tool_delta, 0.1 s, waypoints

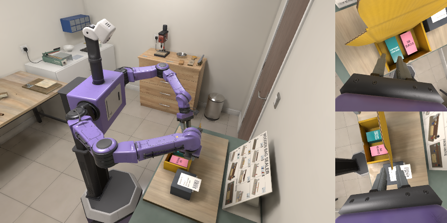R 157 742 642, 12 93 36, 94 1 -35, 27. L 167 801 899, 16 93 -33, -82 -6 -58, 31. Base. Camera 991, 4 59 81, 100 -6 0

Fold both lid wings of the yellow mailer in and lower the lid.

R500500500499500500500 L518453450480498559495 B500500500
